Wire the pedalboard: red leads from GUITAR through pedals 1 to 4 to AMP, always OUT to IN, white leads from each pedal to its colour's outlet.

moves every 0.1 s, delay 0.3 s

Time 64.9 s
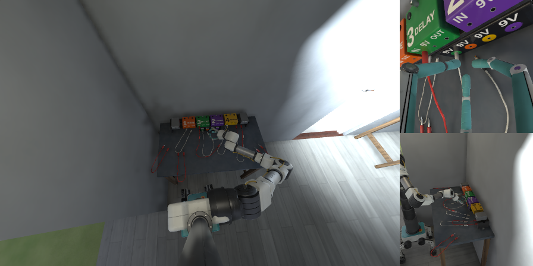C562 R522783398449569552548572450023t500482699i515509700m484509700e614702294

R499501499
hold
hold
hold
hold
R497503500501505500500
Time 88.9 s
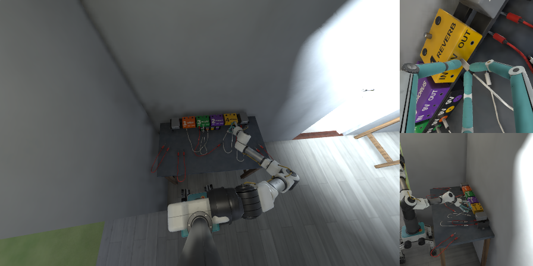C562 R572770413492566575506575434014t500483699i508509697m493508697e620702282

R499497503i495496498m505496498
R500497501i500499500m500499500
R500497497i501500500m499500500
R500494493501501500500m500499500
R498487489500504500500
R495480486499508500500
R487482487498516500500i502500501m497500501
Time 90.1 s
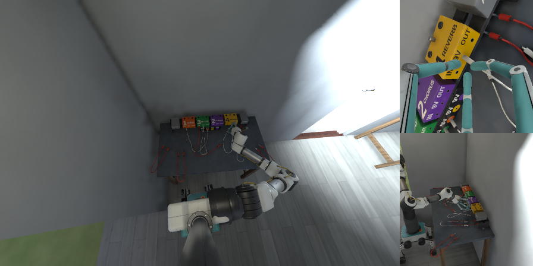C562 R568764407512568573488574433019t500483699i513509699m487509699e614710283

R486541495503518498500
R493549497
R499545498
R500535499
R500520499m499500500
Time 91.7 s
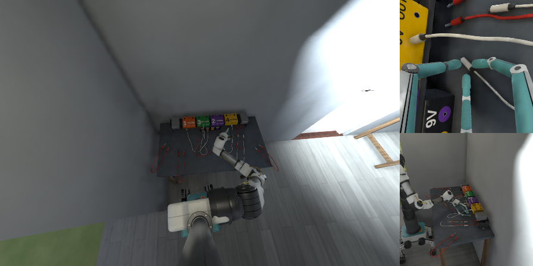C562 R564793407538564566468577444021t500483699i514508699m485508699e588731287

Ri501504501m499504501
hold
Ri501505501m499505501
R501499500i501506502m499505502
R502498500m499506502
R502500500i501506502m498506502
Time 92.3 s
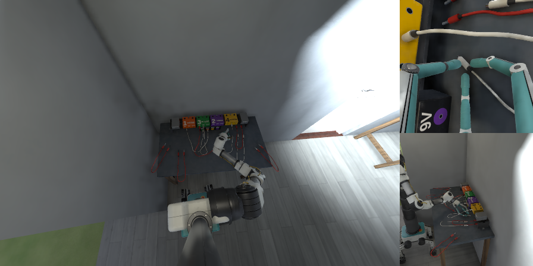C562 R564794408538564567468577445020t500483699i515506699m486506699e588732288

R502503500
Rm498505501
Ri502505501
hold
Ri503506502
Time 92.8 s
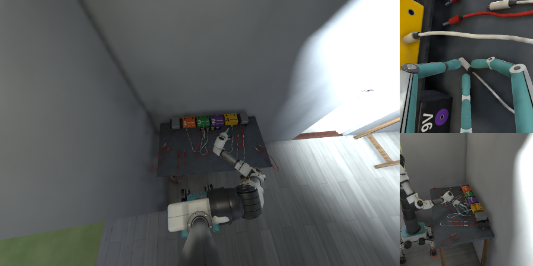C562 R565793409538564567468577445020t500483699i514508699m486508699e589731288

Rm498506502
Ri489494499m512494499
Ri481489492m520490492
Ri484491492m516491492
Ri488499495m510499495
Ri489502497
Ri490501497
hold
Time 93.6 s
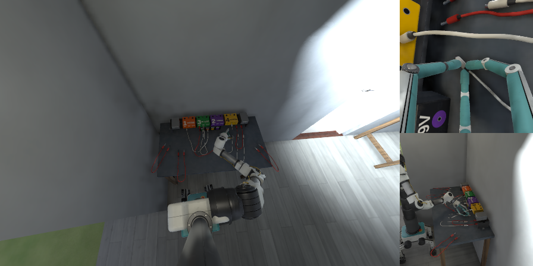C562 R565794408538564566468576444009t500483699i508499696m493499696e588731287

hold
hold
hold
R496498492
R492497485
R489496480
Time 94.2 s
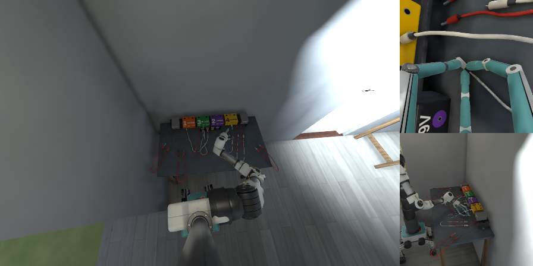C562 R565794408538564566468577444009t500483699i507502697m492502696e588731287

R487492480
R487483486500498500500
R485476491499495500500
R479479495498489501500
R471488496498483501500
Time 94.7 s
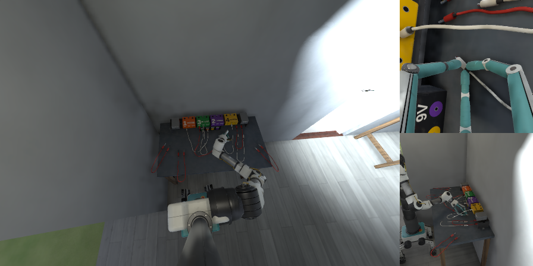C562 R561793402538564566468576444009t500483699i507502697m492502696e589732284

R467496497498480501500
R465499496499479501500
R465500497500479500500
R465500496501479500500
R465500497502479500500
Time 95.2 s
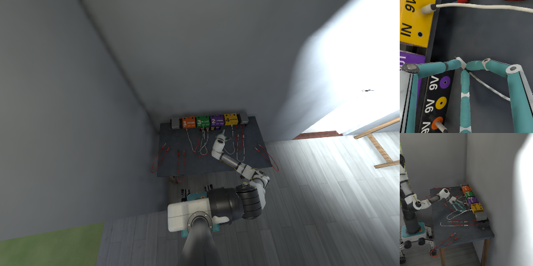C562 R549787400523567571480575437009t500483699i507502697m492502696e595729284

R467501497503480500500
R473504502503484500500
R481507506502489500500
R490505507
R495502504501497501500
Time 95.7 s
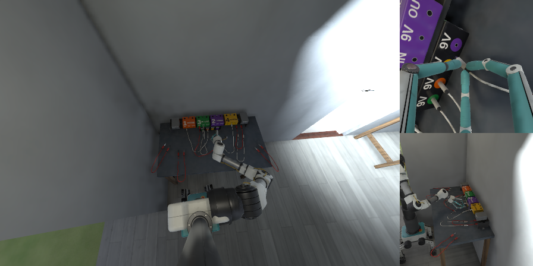C562 R532788400500565576501576435009t500483699i507502697m492502696e598726284

hold
hold
hold
R500499502500502500500
R500499505
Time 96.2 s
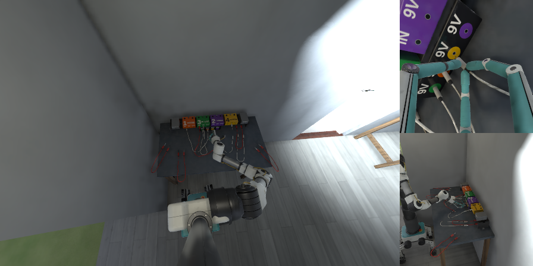C562 R529790402493563577505577437009t500483699i507502697m492502696e597726285

R500498507500502500500
R500498507
R499498506
R499497506
hold
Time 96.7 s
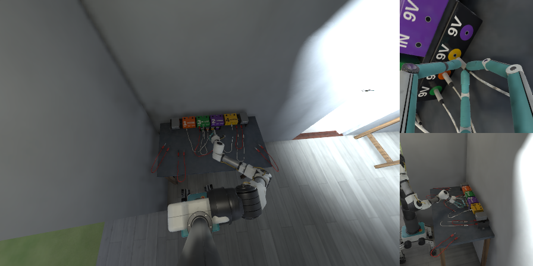C562 R529790405495564577504577437009t500483699i507502697m492502696e596727286

hold
hold
R499497504
R499497506
R498496508
R499496509
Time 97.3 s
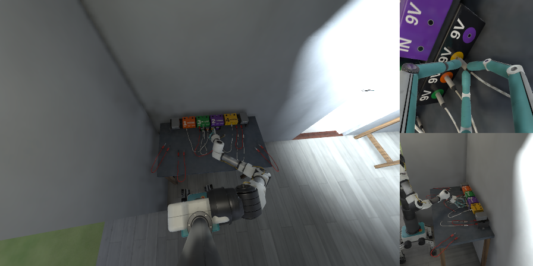C562 R529789406495564577504577436010t500483699i508504697m493504696e595727288

R499495510
R500495511
Ri489493496m510493496
hold
R499497506m509493497
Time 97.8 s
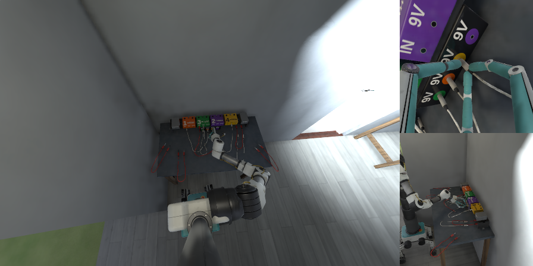C562 R529788409495564577504577436013t500483699i508508697m493508697e594726290

hold
hold
R500497503i492494497m507494497
R500497500i497498499m503498499
R501493496t500499500i501500500m499500500
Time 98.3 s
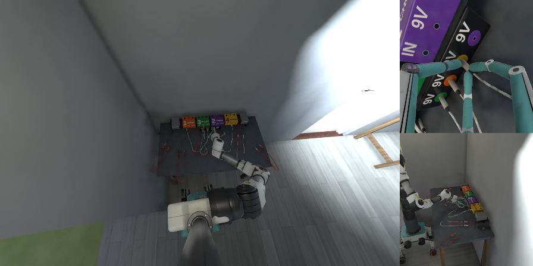C562 R529788409495564576504577436013t500483699i508508697m493508697e594726290

R501488490500502500500
R502483479498507500500
R501481467497513500500i503501501m498501501
R501485457496522500500i505501502m495501502
R502492451495530500500i505501502m495501502e470527483
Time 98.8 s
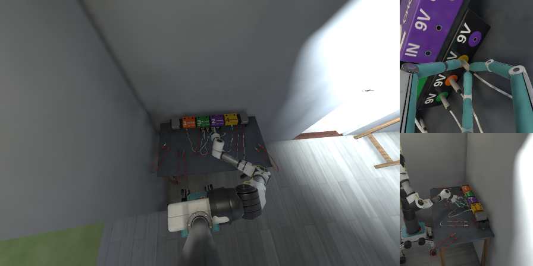C562 R529786407496564577503577436015t500482699i508508697m492508697e596726288

R502497449497535499500m496500501
R503500447499536498500i502500501m497500501
R503501447503536496500
R503503449505535496500i501500500
R502509459506528496500
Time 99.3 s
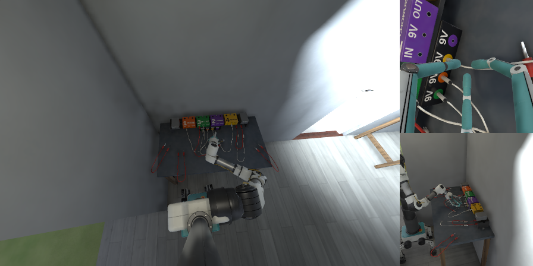C562 R533782384528568567474573437022t500482699i514509699m486509699e583736281

R501515472505519496500
R501512485503510497500
hold
R500501498
hold
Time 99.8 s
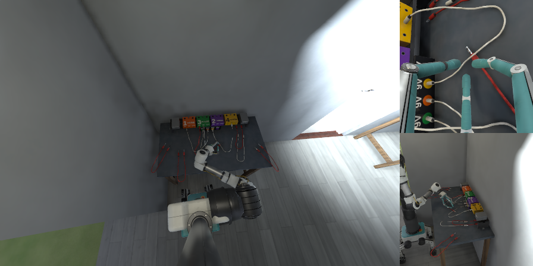C562 R536786368554562557457578455023t500482699i515509699m485509699e569744274

hold
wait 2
R502508503
R505517506500501500500
R505521506
R503517504
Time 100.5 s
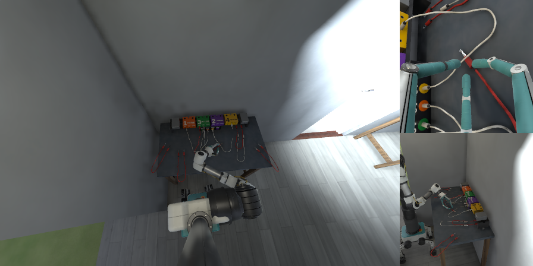C562 R537787368556562556457579456023t500482699i515509699m485509699e568744274

R501510501
hold
Ri501503501m499503501
R500502499i501504501m499504501
Ri501505501m498505501
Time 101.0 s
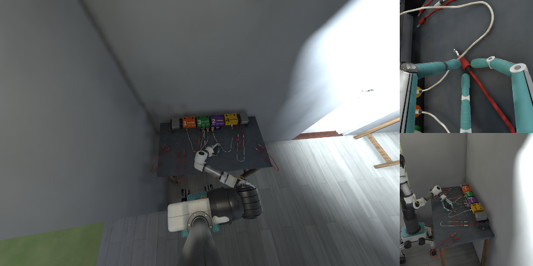C562 R538794370556561555456579457021t500482699i515506699m485506699e568745275

Ri485495497m514495497
Ri477491491m523491491
Ri483493493m518492493
Ri486498495m516498494
Ri486501496m515501495
hold
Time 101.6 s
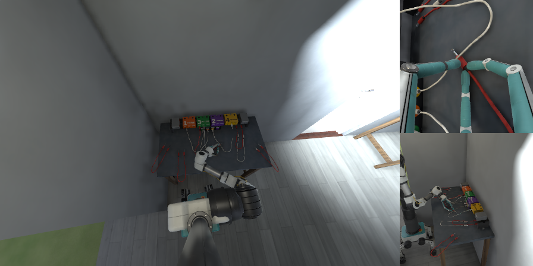C562 R539795370556562555456579457009t500482699i508500696m493500696e568745274

Ri486499496m515499495
hold
hold
hold
R493498494
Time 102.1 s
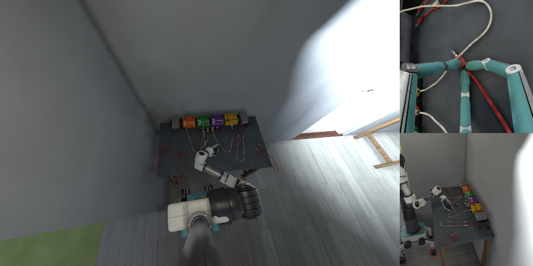C562 R538794370556562555456579457010t500482699i508502697m493502697e568745274

R487498488
R482498484
R481498483
R481497484
R482495484
R486484487
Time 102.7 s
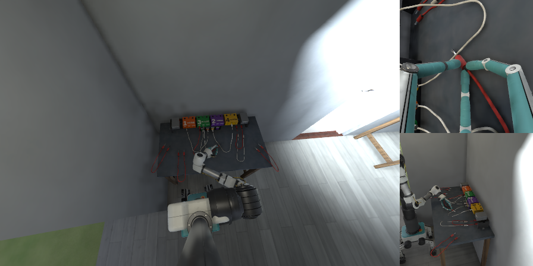C562 R533794365556562555456579456010t500482699i508502697m493502697e565746273

R490471491
R495454495e492503493
R498442499500499500500e484506486
R505438505498494501500e484507480
R513442513497488502500e494504482
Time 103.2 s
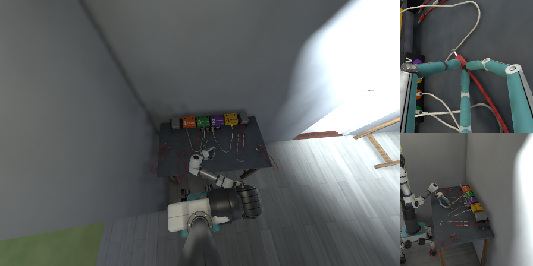C562 R528785361556562555456579456010t500482699i508502697m493502697e561747271

R524460524496480502500e523498489
R531479533496473503500e553489497
R535492538497468502500e576479500
R535497539499466502500e586469499
R535498539502465501500e588459496
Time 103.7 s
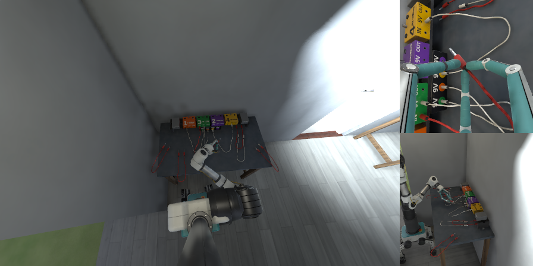C562 R535765369541567562464574443010t500482699i507502697m493502697e566747265

R533499539504466501500
R530505539506469500500
R525511538507473500500
R516517531505482500500
R507519524
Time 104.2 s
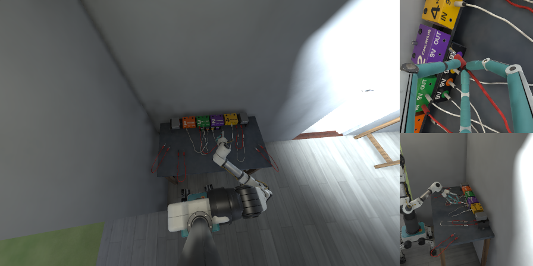C562 R547766390500565576499576435010t500482699i507502697m493502697e600730265

R500514513
R498507506501500500500
hold
R499499499
hold
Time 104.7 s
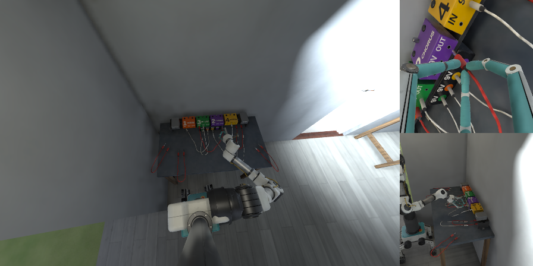C562 R549772398491562578506578438010t500482699i507502697m493502697e606725267

R499499499500499500500
R500500500500497500500
R501501501500494500500
R502501504
R501500506500497500500
R499498507
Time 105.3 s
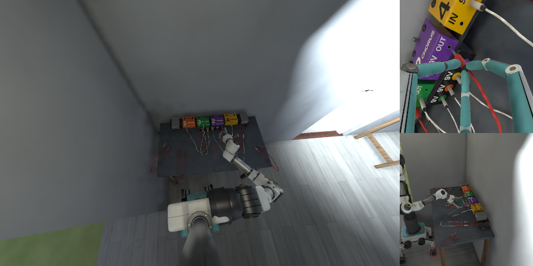C562 R550772398490562578507578438010t500482699i507502697m493502697e608724267

R498497507499499499500e499499508
R498496507497500499500
R498496507495500500500
R499496504496500500500
hold
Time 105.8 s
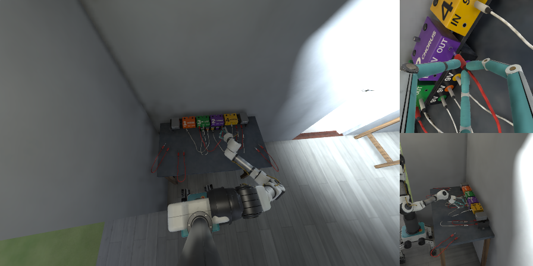C562 R550772402487563577510578438010t500482699i507502697m493502697e608722270

hold
hold
hold
R498499501505500500500
R498500502510500501500
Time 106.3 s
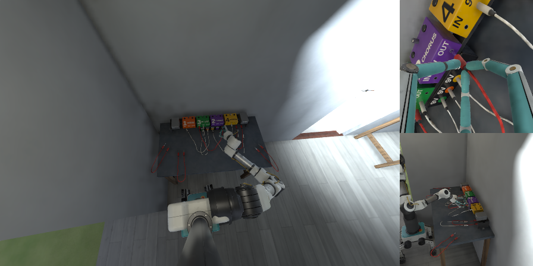C562 R550772403487566574510575435010t500482699i507502697m493502697e608721273

R498501502515500501500
R498500503517500501500
R498500505514500501500
R498499508509500501500
R498497511
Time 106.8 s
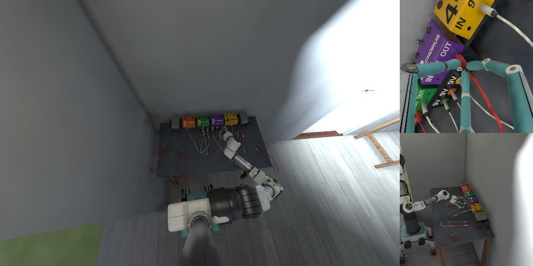C562 R549771405486554583509584447010t500482699i507503697m493503697e604727266

R499495513
R498494514i487494495
R498494513
Rm515495494
R499494506i487492495
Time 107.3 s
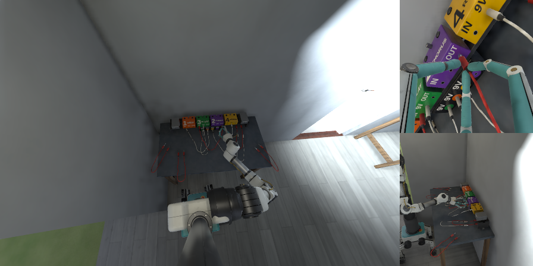C562 R549771409486548587508588453011t500482699i507506697m493504697e600730266

Ri487491495
hold
hold
R499496503i510502503m491504503
R500497500i512503503m489505503
R500497497i513502503m488505503
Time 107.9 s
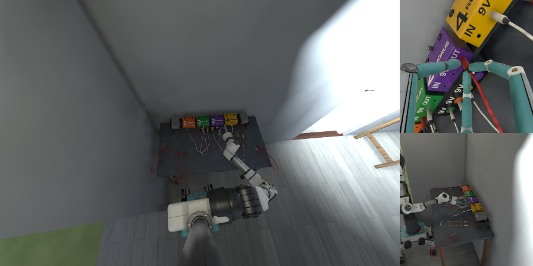C562 R549770410486548587508588453013t500482699i507507697m492506697e600730267

R502495491i504501501m496501501
R507485487i498500499m502499499e511493490
R514479487500501500500e519486491
R529482493498502500500e525479494
R545490499497504500500i499499500
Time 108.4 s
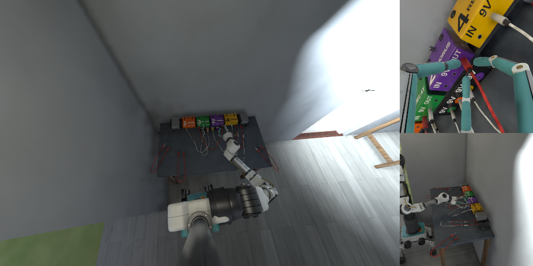C562 R550768407486547587508588453027t500482699i518510700m482510700e602729264

R555495504496504500500
R558498505495505499500
R559498505495505499500
R557500506496505499500e523472502
R549512508497504500500e511486503
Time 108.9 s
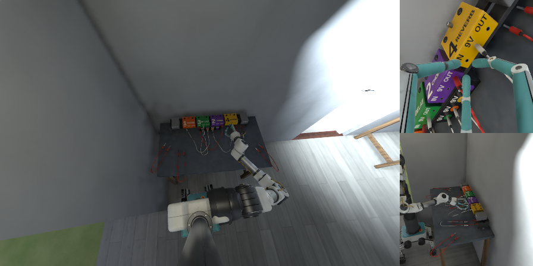C562 R570764407490551585506586449024t500482699i516509699m484509699e614718263

R537528510497503500500e497502506
R521542512e484519509
R508548513e474528511
R499544510e473528510
R497532508e478521509
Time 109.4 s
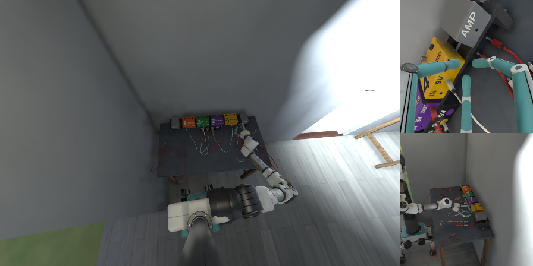C562 R590776412495556583503583444024t500482699i516509699m484509699e617713265

R497519504e487512506
R499508501500501500500e494505503
hold
hold
hold
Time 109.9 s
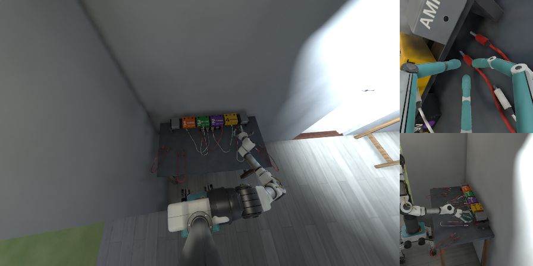C562 R590787415495556583503583444024t500482699i516509699m484509699e608722268

R498506506500499500500
R498513512
R498517512500498500500
R498515507
R499509502
hold
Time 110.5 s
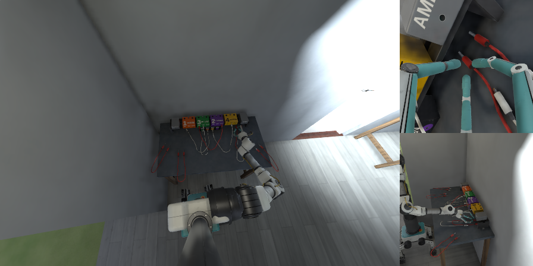C562 R590791418495556583503583444024t500482699i516509699m484509699e606724272

Ri500502501m500502501
Ri500503501
Ri500504501m500504501
Ri487496499m512495499
Ri477490491m523490491
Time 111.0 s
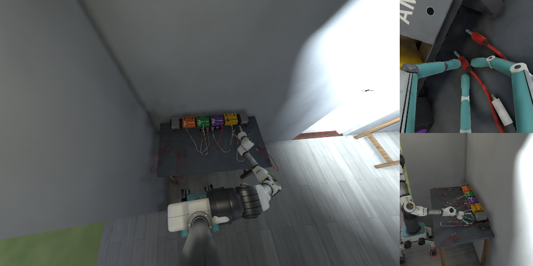C562 R590793419494556583504583444022t500482699i516506699m485506699e605725273

Ri482492492m518492492
R499498499i487499495m515497494
Ri487502496m514500495
hold
Ri487501496
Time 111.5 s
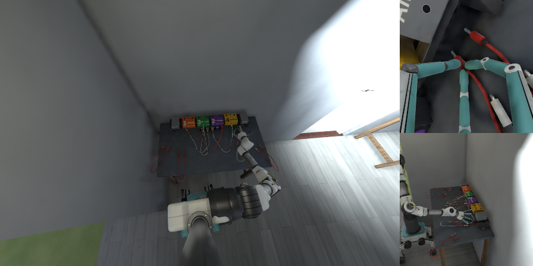C562 R590794419494556582504583444009t500482699i508500697m493500697e604725273

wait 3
R500493490
R501489481
R502488469
R502488462
R502482460
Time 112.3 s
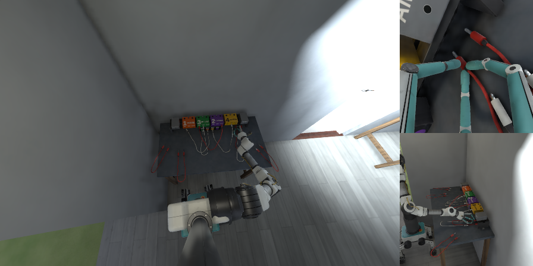C562 R590793417494556582504583444010t500482699i508501697m493502697e606724270

R502470464e520484465
R502455472e526474473
R499444479e530466482
R488442484e527466491
R473450487e518476496
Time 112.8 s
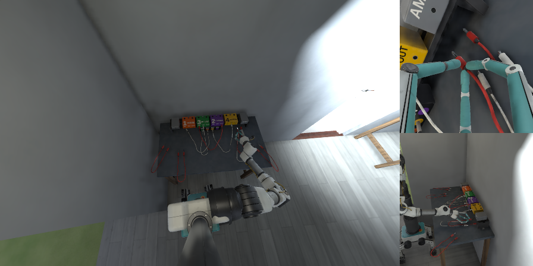C562 R591785402494556582504583444010t500482699i508501697m493502697e614718255

R455467489501500500500e501498501
R443484491e487518504
R435495493e476531507
R433498494e470535509
R432498494e467535510
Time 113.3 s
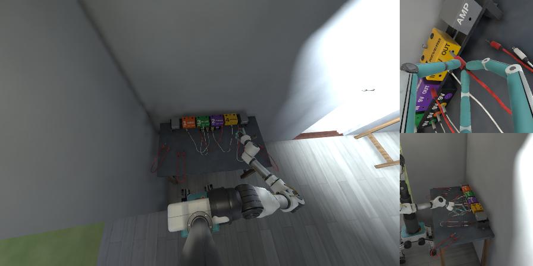C562 R578764395494556583504583444010t500482699i508501697m493502697e619712254

R432498493e464534511
R432498493e462533512
R433499493e459532512
R433499493501499500500e457530512
R434499494e455528512
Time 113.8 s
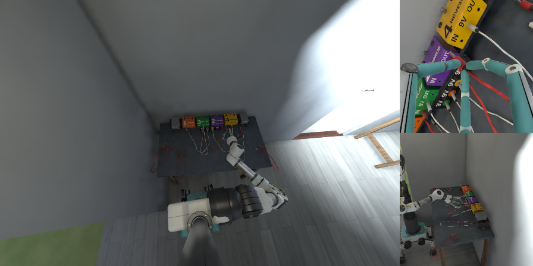C562 R551764393494556583504583445010t500482699i508501697m493502697e603728259

R437504497e454525512
R444510501
R462517508
R481520513
R495515512
